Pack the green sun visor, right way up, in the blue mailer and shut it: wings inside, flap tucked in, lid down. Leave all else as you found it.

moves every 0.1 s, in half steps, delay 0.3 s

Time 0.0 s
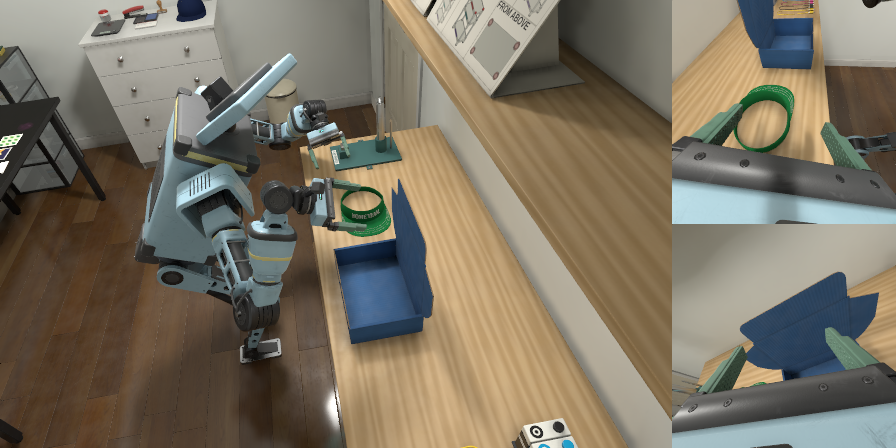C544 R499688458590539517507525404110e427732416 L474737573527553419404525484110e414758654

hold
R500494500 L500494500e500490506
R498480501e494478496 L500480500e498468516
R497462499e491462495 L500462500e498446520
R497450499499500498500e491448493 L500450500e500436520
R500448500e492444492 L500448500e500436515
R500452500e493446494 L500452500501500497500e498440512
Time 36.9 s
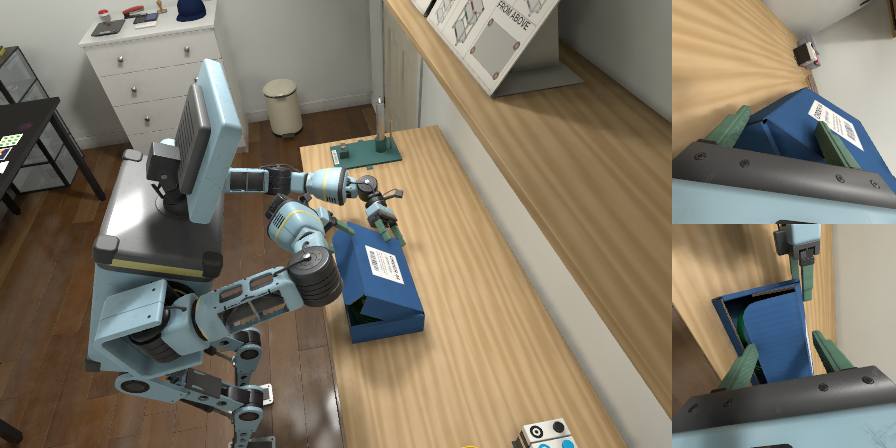C544 R483733470567573511572432512076e473674394 L522756488535530411451425456091e427730545

R528550503499500516500
R530548504496500526500
R528550505494500536500
R526554504494502544497
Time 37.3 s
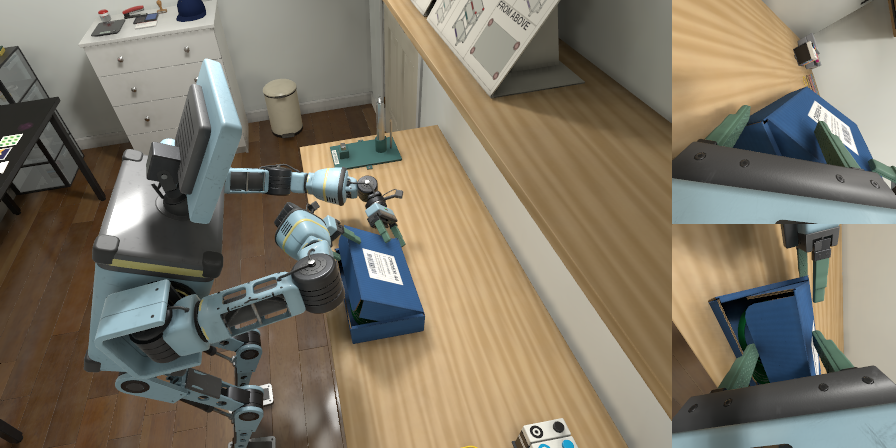C544 R488744471561578511577438513080e474680393 L522756488535530411450426455091e427730545

R508546501496502545500
R498534499496500543500
R492520497496500537497
R489512496496500532514
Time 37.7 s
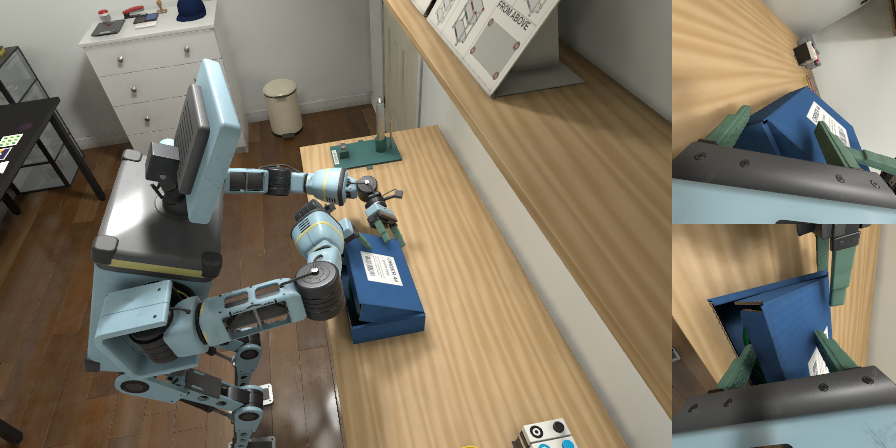C544 R492752472541591507590459514080e475685393 L522757488534530411451425456091e427731545

R482512496497500528500
R480510497497500522522
R476514496498500518500
R474516496498500512500
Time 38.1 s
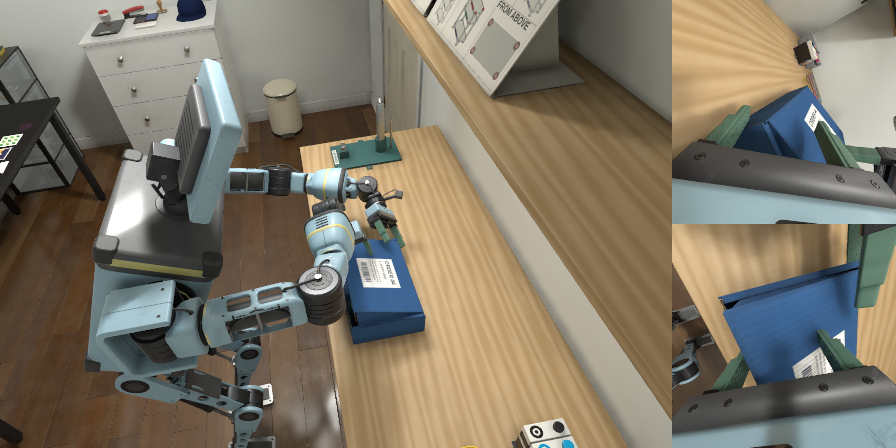C544 R490753471524597505596476516095e475688392 L522757488534530411451425456091e427731545

R478520497
R485522499
R492526499
R494528500
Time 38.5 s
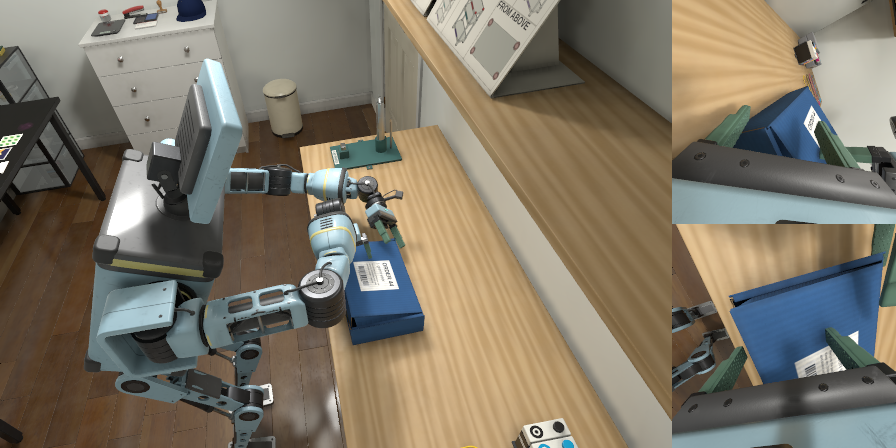C544 R486756471517599503597483516110e475690392 L522757488534530411451425456091e427731545

R496526501
R496522501
R496516501
R496514501
